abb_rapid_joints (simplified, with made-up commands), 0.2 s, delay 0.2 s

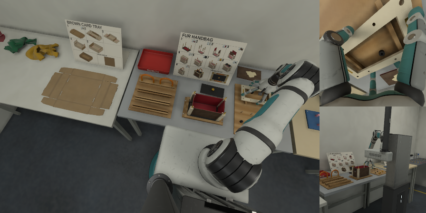R joints 32 75 59 0 46 -33, 632 -351 32, 0 0 -100, 100 3 0, 130, tips 0 -76 147, 104 -34 137, 41 59 147, -41 58 147, -102 -33 138. Torso joints 874. Base. Camera 1 198 938, 38 9 -92, 24 -97 0
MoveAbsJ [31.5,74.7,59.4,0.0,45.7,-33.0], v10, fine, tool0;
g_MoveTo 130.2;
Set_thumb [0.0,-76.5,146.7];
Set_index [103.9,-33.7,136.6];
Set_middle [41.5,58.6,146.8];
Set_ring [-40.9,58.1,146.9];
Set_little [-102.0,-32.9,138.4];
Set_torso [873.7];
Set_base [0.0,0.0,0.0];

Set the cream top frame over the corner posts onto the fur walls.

MoveAbsJ [30.9,63.9,69.6,0.2,46.3,-32.5], v300, fine, tool0;
g_MoveTo 115.2;
Set_thumb [0.0,-61.0,147.6];
Set_index [97.9,-31.7,140.8];
Set_middle [34.6,47.2,147.2];
Set_ring [-34.8,45.1,146.9];
Set_little [-100.3,-32.5,139.5];
